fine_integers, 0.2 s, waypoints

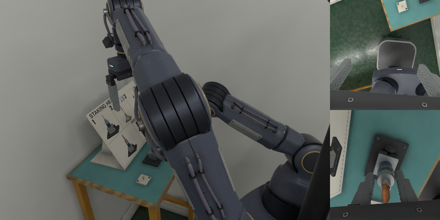R 629 -33 99, 0 0 -100, -68 -73 0, 36. L 410 177 464, 0 0 -100, 0 -100 0, 110. Base. Camera -82 493 736, 67 -57 -47, -67 -74 -5
62859,-3287,9930,29174,-11521,2,3604,40985,17689,46417,31407,-1,-32,11000,0,0,0

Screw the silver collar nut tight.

62890,-3342,9949,31088,-4120,6,3604,41002,17700,46414,31411,-1,-22,11000,-15,-7,-1
